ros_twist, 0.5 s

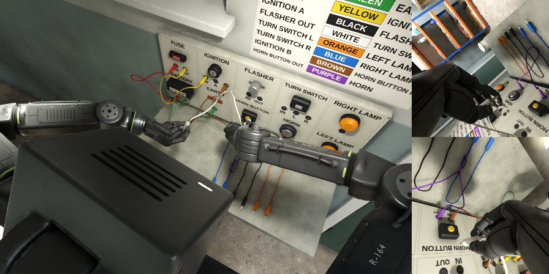R 535 38 219, 95 10 -30, -31 56 -77, 4, tips 12 30 105, 20 47 105, 6 46 105, -9 36 47, -18 35 43. L 427 181 244, 87 -43 -24, 49 84 24, 7, tips 13 -27 105, 20 -46 106, 5 -47 105, -9 -36 47, -18 -35 43. Base. Camera 79 -82 868, 47 26 -84, 48 -88 -1

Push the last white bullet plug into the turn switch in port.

right_twist: {linear: {x: 0.091, y: -0.001, z: 0.002}, angular: {x: -0.41, y: -0.60, z: 0.22}}
right_gripper: {position: 0.000}
right_thumb: {thumb_x: 0.000, thumb_y: 0.000, thumb_z: 0.000}
right_index: {index_x: 0.000, index_y: 0.000, index_z: 0.000}
right_middle: {middle_x: 0.000, middle_y: 0.000, middle_z: 0.000}
right_ring: {ring_x: 0.000, ring_y: 0.000, ring_z: 0.000}
right_little: {little_x: 0.000, little_y: 0.000, little_z: 0.000}
left_twist: {linear: {x: 0.000, y: 0.000, z: 0.000}, angular: {x: 0.00, y: 0.00, z: 0.00}}
left_gripper: {position: 0.000}
left_thumb: {thumb_x: 0.000, thumb_y: 0.000, thumb_z: 0.000}
left_index: {index_x: 0.000, index_y: 0.000, index_z: 0.000}
left_middle: {middle_x: 0.000, middle_y: 0.000, middle_z: 0.000}
left_ring: {ring_x: 0.000, ring_y: 0.000, ring_z: 0.000}
left_little: {little_x: 0.000, little_y: 0.000, little_z: 0.000}
cmd_vel: {linear: {x: 0.000, y: 0.000}, angular: {z: 0.000}}
